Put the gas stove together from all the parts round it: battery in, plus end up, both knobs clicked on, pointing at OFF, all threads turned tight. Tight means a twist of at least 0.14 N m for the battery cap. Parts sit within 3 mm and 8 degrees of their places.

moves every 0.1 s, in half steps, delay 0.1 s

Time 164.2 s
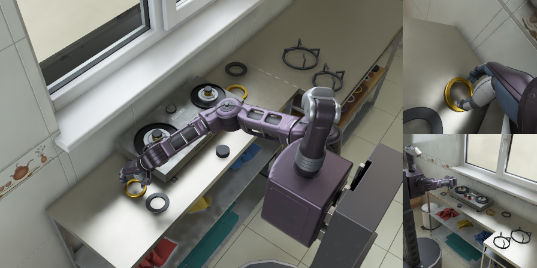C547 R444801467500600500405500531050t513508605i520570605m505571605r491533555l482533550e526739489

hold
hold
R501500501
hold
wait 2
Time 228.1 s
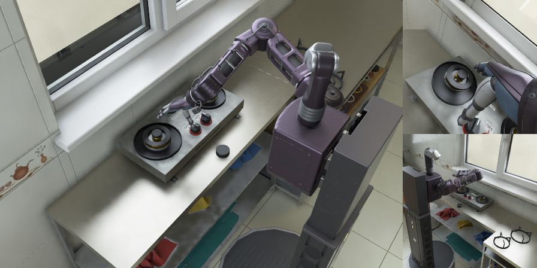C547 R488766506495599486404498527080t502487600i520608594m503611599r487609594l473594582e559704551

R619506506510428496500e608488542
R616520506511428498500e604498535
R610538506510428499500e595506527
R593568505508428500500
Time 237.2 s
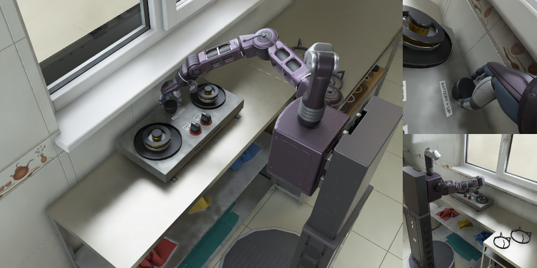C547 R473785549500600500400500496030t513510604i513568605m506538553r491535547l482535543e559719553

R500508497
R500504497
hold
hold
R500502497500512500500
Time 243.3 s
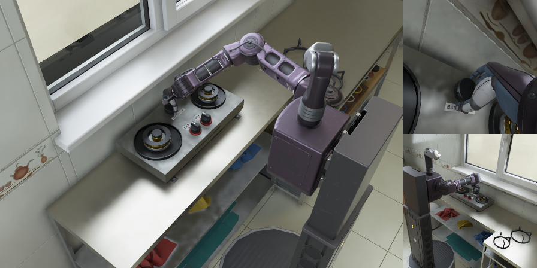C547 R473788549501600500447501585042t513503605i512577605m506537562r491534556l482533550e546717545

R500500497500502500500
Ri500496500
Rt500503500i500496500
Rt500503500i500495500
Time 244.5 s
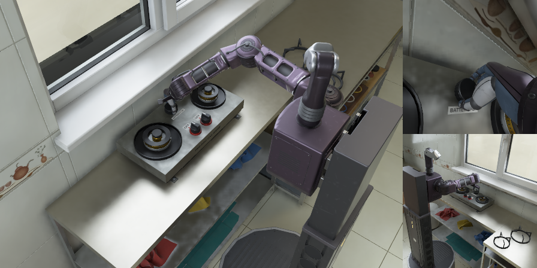C547 R473788549500600499463501593030t510509605i514568606m506537558r492534553l482533547e543718542

R501498499501512499500m500500497r500500498l500500498
R501498499500498500500t507524496r500500498l500500498
hold
Rt508524496m500500498r500500498l500500498
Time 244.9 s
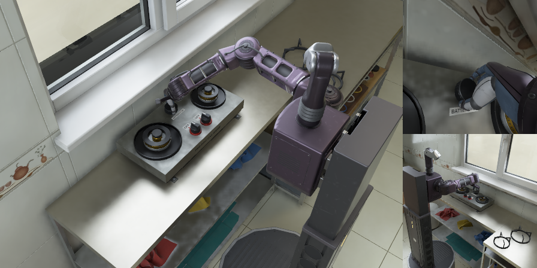C547 R473788549500600499464501593030t511509605i515567606m506537556r492534550l482534545e543719542

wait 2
Rt506520497i500482497m500500499r500501499l500501499
Rt502507499i499493499l500501500
Rt500499500i500501500m500500501r500500501l500500501
R500496497t500497500i500503500m500500501
R503480497t500496500i500505500
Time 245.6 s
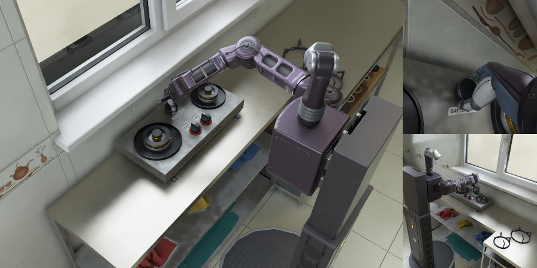C547 R473788549500600499464501593034t510507605i515569606m506537554r492534549l482534544e543719542

R510462499500502500500t501494500i499508500m500500503r500500502l501499502e507462502
R533454513501504501500t502496500i499506500m500500505r500500503l500499503e523446514
R559458533503506500500i499503500m500500505r500500503e551450532
R581464556503506500500t501500500m500500505r500500503l500500503e573462548
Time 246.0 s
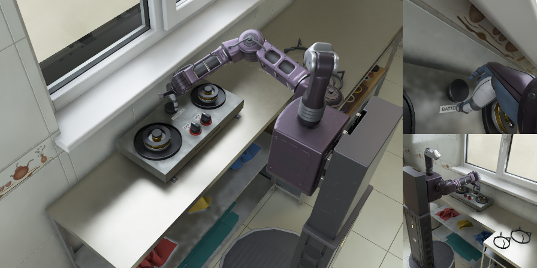C547 R479781552500600500467500594042t512502605i514576606m506537559r492534552l482533547e548710545

R590466575504508502500i499500500r500501503e587470551
R592468584504508502500r500500502e594474547
R592472587506510500500r500500502l500500501e593480540
R593476585506510500500
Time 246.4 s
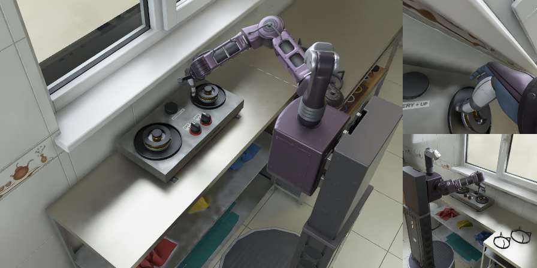C547 R497775568499600503472497596042t512502605i513576606m506537562r492534555l482533549e566705555

R598480581506512500500
R604492576506512500500
R607500571506510500500
R603508563506508500500
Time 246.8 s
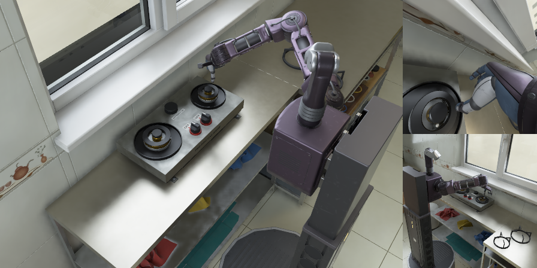C547 R517773584498600507479493598042t512502605i513576606m506537562r492534556l482533550e587706560

R595510554506508500500
R574506541
R554502527
R528500513
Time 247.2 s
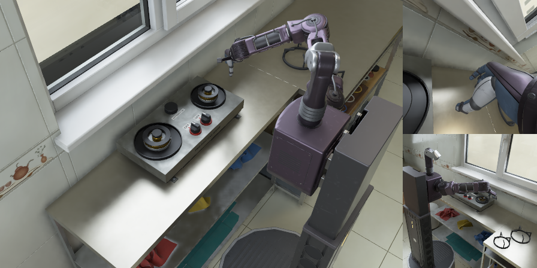C547 R532774593498600509482491598042t512502605i513576606m506537562r492534556l482533550e600709561

hold
hold
hold
hold
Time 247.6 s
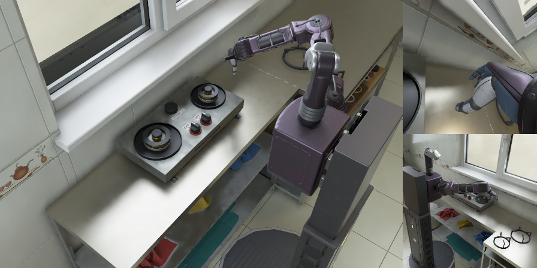C547 R534774594498600509482491598042t512502605i513576606m506537562r492534556l482533550e603710561

B499499500
B492495500
R501498499 B479487500
B466478499
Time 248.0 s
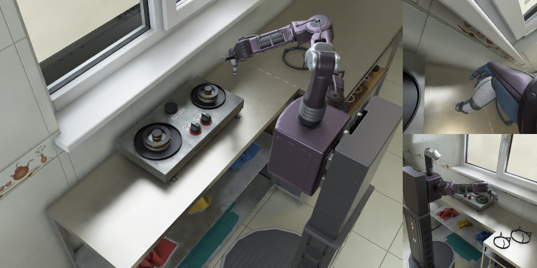C547 R535775594499600509482491598042t512502605i513576606m506537562r492534556l482533550e604710561

B459474499
B462476499
B473483499
B487492499
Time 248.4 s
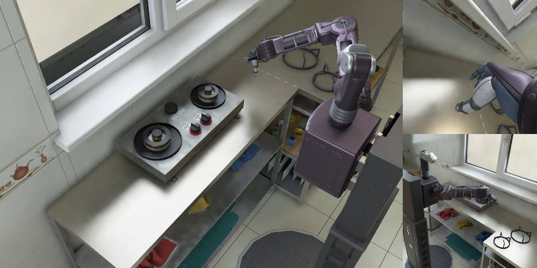C547 R558774592498600509483491598041t512502605i513576606m506537562r492534556l482533550e626710559

hold
hold
hold
R504500499500502500500
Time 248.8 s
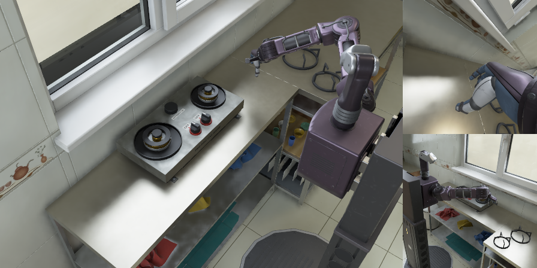C547 R556774592499600509483491598041t512502605i513576606m506537562r492534556l482533550e626710559

hold
R500498497
hold
hold
hold
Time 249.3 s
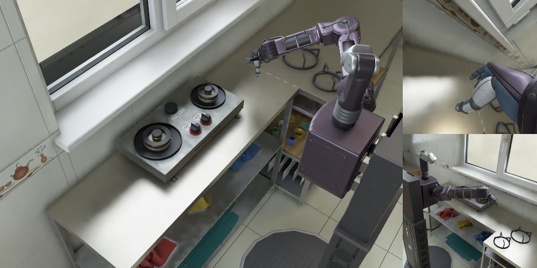C547 R557774592499600509484491598041t512502605i513576606m506537562r492534556l482533550e626710559

R525500515t500504500i500497500
R551504535503502500500t501520499i501481499m500500499r500500498l501500499e551528497
R583506559504506502500t500505500i500496500m500500501r500500499l501500500e578540491
R601508573504508502500t502522497i502479497m500500499r500500498l500500499e584546486
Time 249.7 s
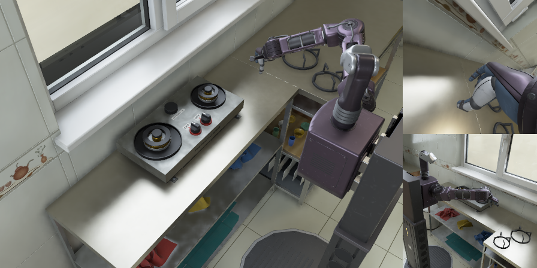C547 R566775598499599510485490598024t513514604i513564606m506537561r492534555l482533549e634714558

R612508582506510500500t500492500i500508500m500500501r500500501l500500501e582538480
R615508582506510500500e573532477
R615508582507510499500
R615508582508510500500
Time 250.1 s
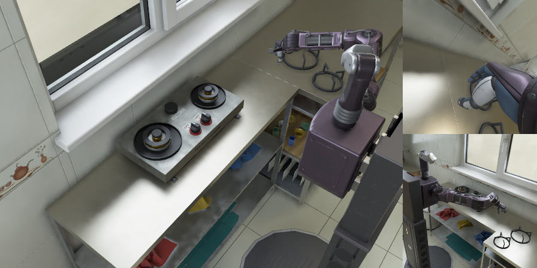C547 R588777615499599513492487599033t513508605i513571606m506537562r492534555l482533550e649721554

R613508584508510500500
R612510582506510500500
R602522575506510500500
R587536564506508500500
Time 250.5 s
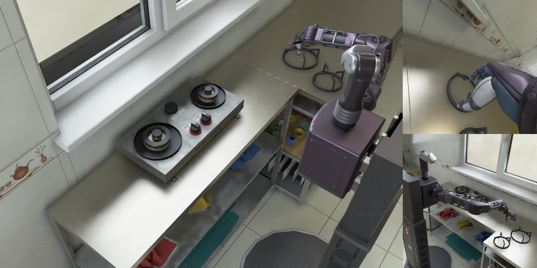C547 R611780632500598517498483598036t513506605i513572606m506537562r492534555l482533550e655723551

R555548540
R525548518
R503532503501502499500
R499512499
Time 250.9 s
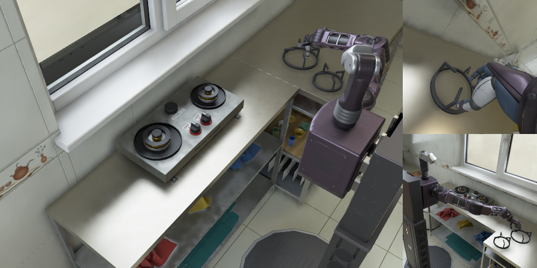C547 R619788637500598519500481598036t513506605i513572606m506537562r492534555l482533550e652725552

hold
hold
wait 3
R496498498
hold
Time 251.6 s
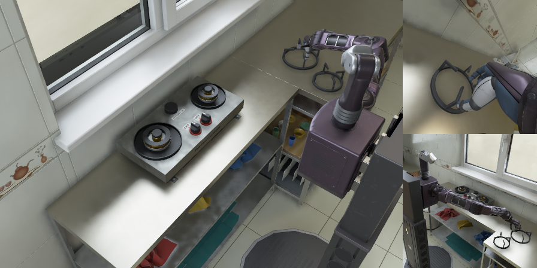C547 R619789637501598519501481598036t513506605i513572606m506537562r492534555l482533550e652725552

hold
hold
R500508497
R499518496499498501500
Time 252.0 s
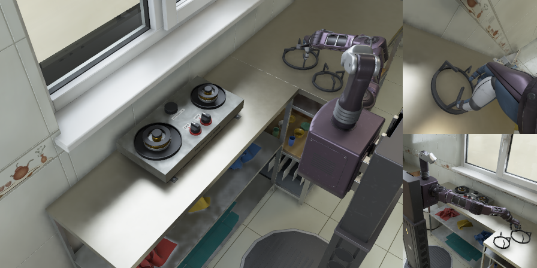C547 R618789637501598519501481598036t513506605i513572606m506537562r492534555l482533550e652725553

R499526496
R500528497
R499522499
R499516499
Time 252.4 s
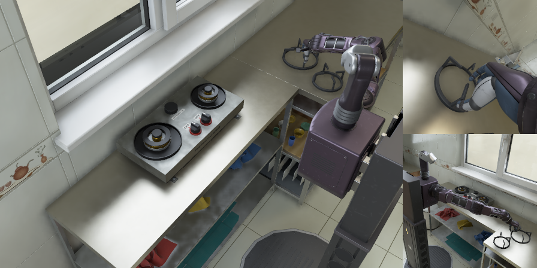C547 R618795637500598518500482598036t513506605i513572606m506537562r492534555l482533550e650726553

hold
R500502497
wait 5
R501498499
hold
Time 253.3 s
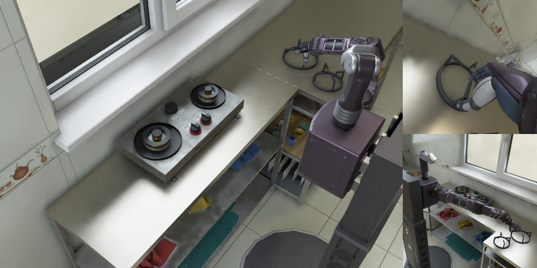C547 R618796637500598518500482598036t513506605i513572606m506537562r492534555l482533550e649726554

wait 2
Rt500506500i500496500
hold
Ri500496500
Rt500499500i500496500
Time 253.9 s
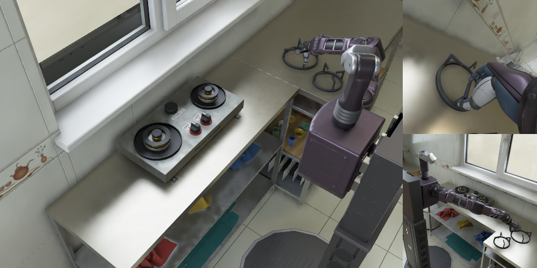C547 R618796637500598518500482598030t513509605i513568606m506537562r492534555l482533550e649726554

Rt500499500i500495500
hold
Rt500501500i500499500
Rt501517498i501485497m500500499r500500499l500500499
Rt502532493i503470491m500500497r500500497l500500498
Rt503542486i505461483
Rm500500497l501500498
Rt504542485i506460482m500500497r500500498l501501498
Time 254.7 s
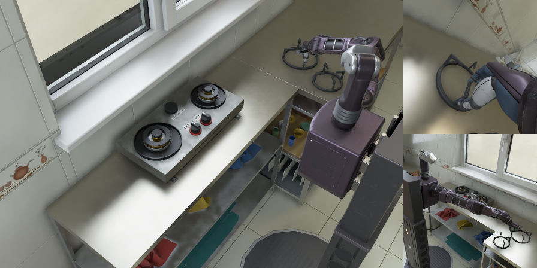C547 R618796637500598518500482598026t513512604i513564605m506537559r492534553l482533548e649726554

R500498497503500500500r500500498
Rm500500497r500500498l500500498
R499498499
Ri506459481m500500497r500500498l500500498
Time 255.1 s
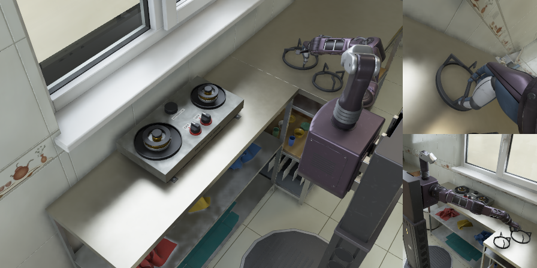C547 R618796637500598519500481598026t513512605i513564605m506537556r492534551l482533546e649726554

hold
hold
R493470493500496500500m500501498r500501498l500501499
R487444485500494500500
R466426469503488500500
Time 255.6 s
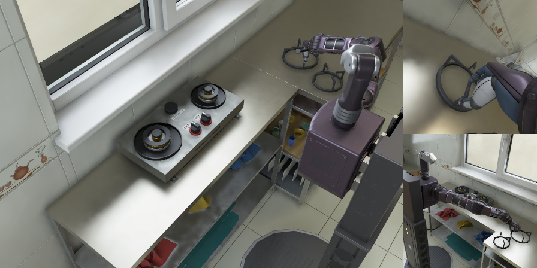C547 R618793637500598518499482598026t512512605i512564605m506537553r492534549l482534544e650726553

R450420451503484500500
R437422439503480500500t504541484r499501499l500501499
R431430436503478500500
R428440433503476500500
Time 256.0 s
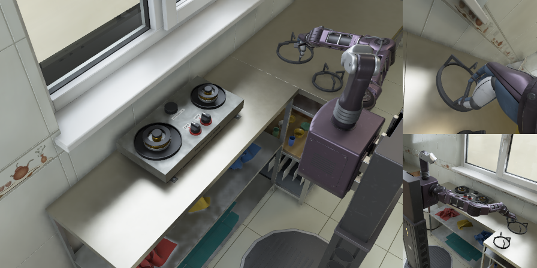C547 R608779627498598518488482598026t513512605i512564605m506538553r492535547l482535543e658724549

R426444433501476501500
R427448431501476501500
R426452430501474501500
R424454428501472501500
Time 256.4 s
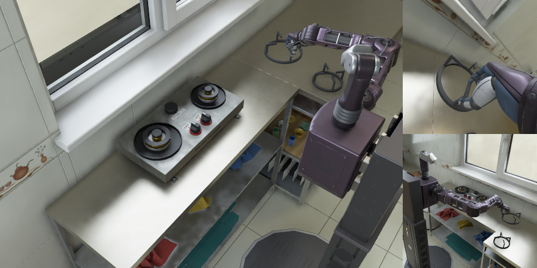C547 R592768613494598518470481594026t513512604i512565605m506538553r491535547l482535543e660723548

R421456428501472501500
R421462428501472501500
R424466428503472500500
R423472427501470501500
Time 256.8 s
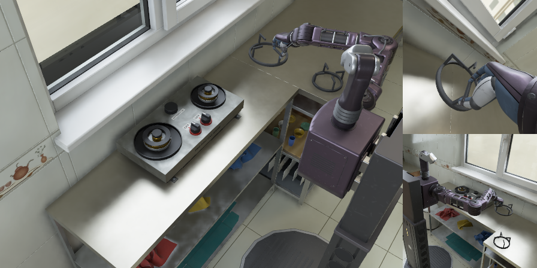C547 R578762601491598516455481587026t513512604i512565605m506538553r491535547l482535543e657722550

R422476425501470501500e470482514
R422480425501468501500e462480515
R420484424501468501500e457480518
R420490424501468501500e454484517
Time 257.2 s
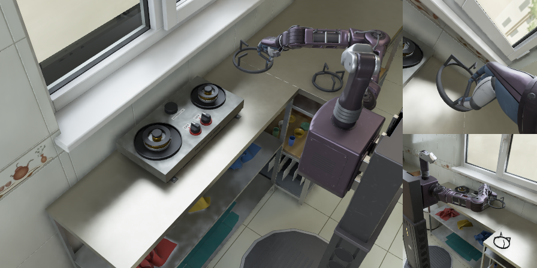C547 R560758584488598514435481574026t513512604i512565605m506538553r491535547l482535543e648718554

R419492425501470501500e447484519
R420494424501468501500e443484517
R420494424501468501500e441486515
R422496425501470501500e436482512
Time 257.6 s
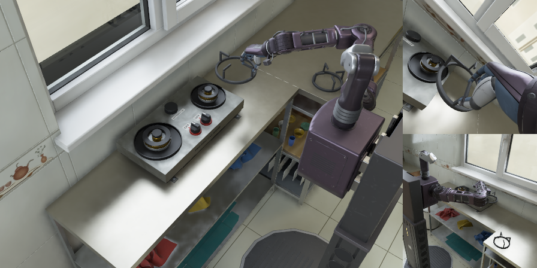C547 R546757572486598511422482560026t513512604i512565605m506538553r491535547l482535543e640716557

R420496424501470501500
R420496424500470503500
R420496424500468503500
R420498424500470503500
